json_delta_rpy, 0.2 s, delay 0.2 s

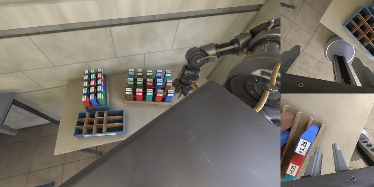R 276 -455 1013, 0 0 -100, -100 -5 0, 22. L 430 329 1237, 0 0 -100, 0 -100 0, 110. Base. Head -35 57. Camera 107 -41 1619, 44 -31 -84, -57 -82 0

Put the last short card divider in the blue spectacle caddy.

{"right": {"position": {"x": -18.5, "y": -52.3, "z": -4.9}, "rotation": {"roll": 0.4, "pitch": 0.0, "yaw": -6.8}}}
